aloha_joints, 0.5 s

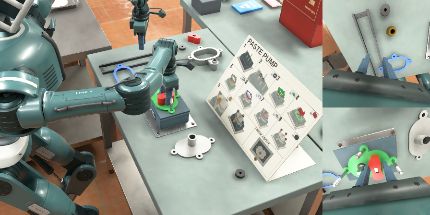R joints 93 5 -101 73 -85 81 -125, 491 32 96, 0 -1 -100, 23 -97 1, 37. L joints 112 66 -124 100 -83 75 16, 449 374 103, 1 0 -100, -25 -97 0, 36. Torso joints 363. Base. Camera 303 -1039 1044, 12 73 -68, 99 -16 0
[1.962, 1.147, -2.158, 1.738, -1.452, 1.315, 0.275, 0.32, 1.617, 0.080, -1.755, 1.275, -1.478, 1.416, -2.190, 0.34, 0.363, 0.000, 0.000, 0.000]

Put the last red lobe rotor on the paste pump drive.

[1.962, 1.147, -2.158, 1.738, -1.452, 1.315, 0.275, 0.32, 1.736, 0.088, -1.671, 1.274, -1.395, 1.540, -2.190, 0.34, 0.364, 0.000, 0.000, 0.000]
